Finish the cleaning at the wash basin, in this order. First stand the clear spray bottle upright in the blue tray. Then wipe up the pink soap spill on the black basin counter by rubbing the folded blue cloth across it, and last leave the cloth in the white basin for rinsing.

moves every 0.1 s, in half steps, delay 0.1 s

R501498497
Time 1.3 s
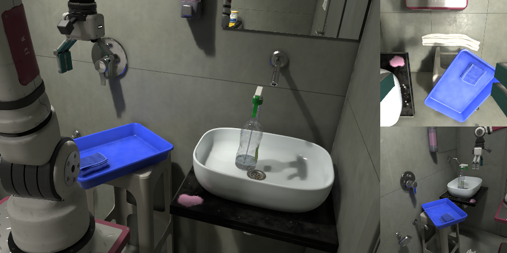C527 R438567450500600501404499529120e431495363

R514498501502500499500
R536498506506500499493
R561500513509500499500
R584502515512500497495
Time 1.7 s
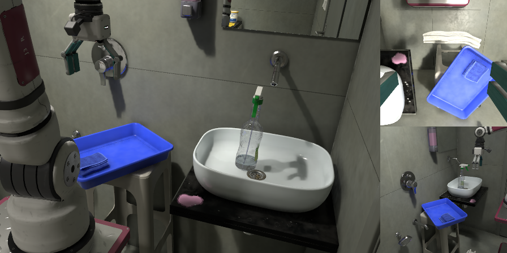C527 R442567450500600502404499529113e431495363

R599504518514500496500
R606504521517500497495
R606504521517500497500
R605504519516500495495
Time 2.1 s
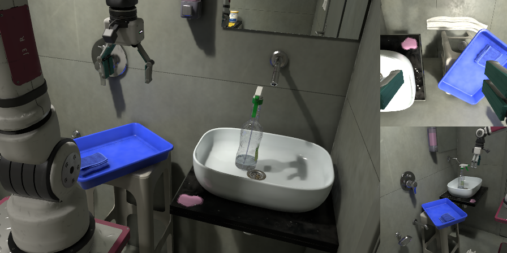C527 R465569455501599514404497529103e432494366

R607504520516500495500
R607502523516502495495
R607502520518502494500
R608502522518500494495
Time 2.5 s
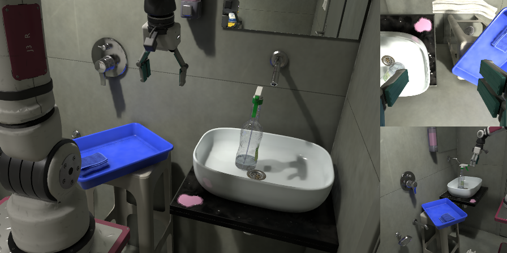C527 R488570460504597525404497529092e435493374

R606504521516500495500
R608504522516500495496
R606504521519502496500
R607504520519502496495
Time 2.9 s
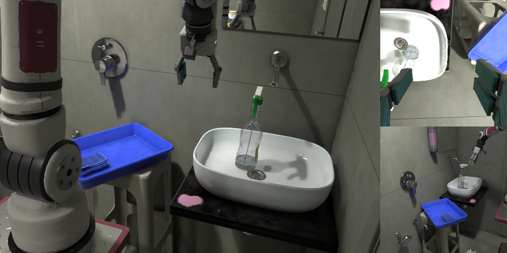C527 R508571464506594534404496528083e441494386

R607504520516500495500
R606504521516500495495
R603504520517502497500
R600502520517502497500
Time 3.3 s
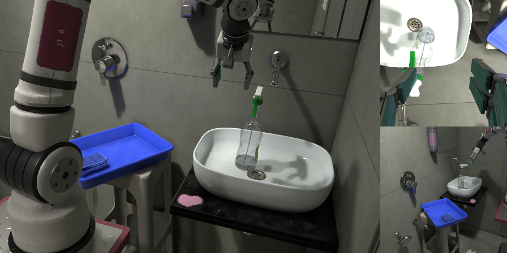C527 R532573469509589545404495528072e451497402

R586502516514500496500
R565500512511500496500
R536498509508502498500
R514496503503502498497
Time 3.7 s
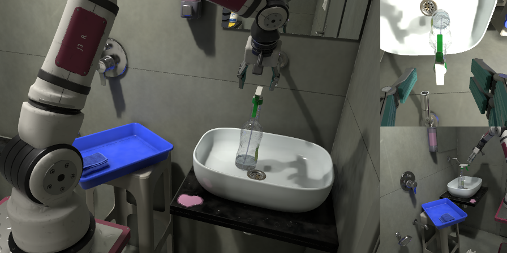C527 R551574472511584553404494528072e463503410

R500494500502500499500
hold
R499498498
hold
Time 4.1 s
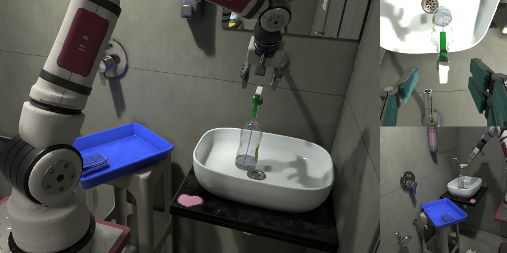C527 R552574473511583554404494528069e465504411

hold
hold
hold
hold
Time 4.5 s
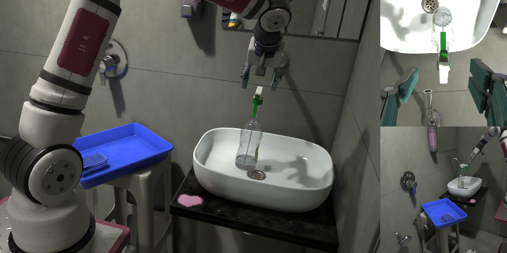C527 R552574473511583554404494528069e465504411

R496492498
hold
hold
hold
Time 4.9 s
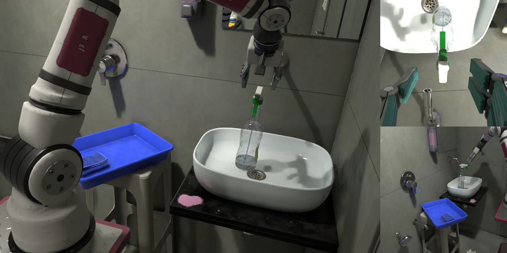C527 R552573473511583554404494528069e465503411

R503506512502500499497
R506518529502500499492
R510530545501500497500
R512536556501498497494
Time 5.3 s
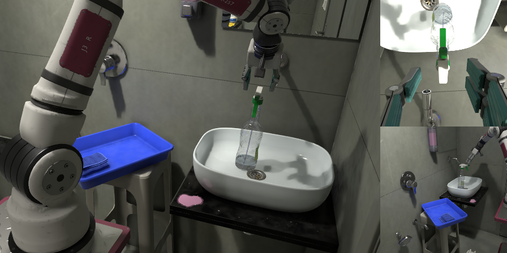C527 R553577477511583555404495528061e466505413

R513538557502498496500
R514536555502500496497e520528542
R510528545
R506522534502500499500
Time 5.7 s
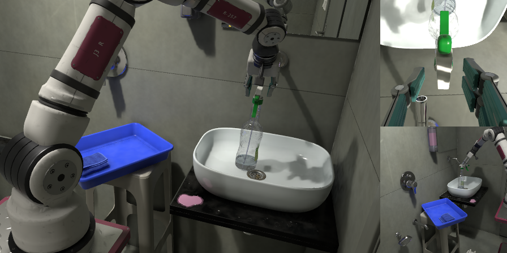C527 R556585490512582555404496527052e471510421

R505508516
hold
hold
R497494499502500499460
